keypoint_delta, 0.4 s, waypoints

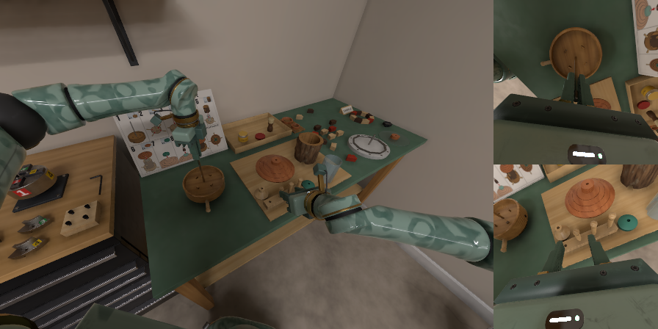R 140 435 318, -25 64 72, 95 4 30, 46. L -167 361 419, 0 100 0, 18 0 98, 8. Base. Camera 554, 0 70 72, 100 0 0

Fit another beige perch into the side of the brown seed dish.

R499504501502502499501497502 L499498500511500487493500513 B500500500
